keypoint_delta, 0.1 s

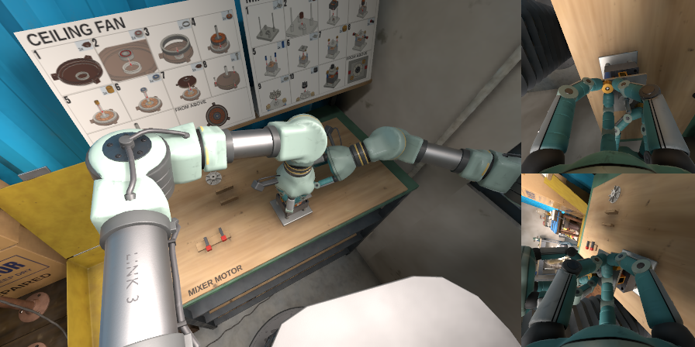R 104 548 378, -87 50 -6, 50 87 2, 0, tips 0 -9 147, 7 2 146, -6 2 146. L 75 555 305, 0 100 0, -73 0 68, 15, tips 0 16 147, 13 -10 148, -13 -7 147. Base. Camera 683, -1 82 58, 100 1 0

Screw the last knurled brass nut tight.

R500501500500500500500500500t500503498i495500499m504500498 L500501500517501493482501505t500498499i497504498m502500499 B500500500
